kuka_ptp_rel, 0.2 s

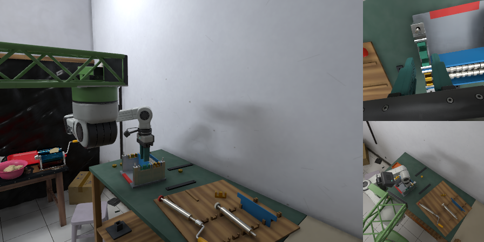R joints -85 81 84 124 -86 -100 -24, 637 140 150, 0 0 -100, 24 97 0, 29. Torso joints 353. Base. Camera -2 -701 569, 72 67 -21, 69 -73 4

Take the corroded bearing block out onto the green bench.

PTP_REL {A1 -0.45, A2 -1.56, A3 2.04, A4 0.01, A5 2.44, A6 0.83, A7 0.48}
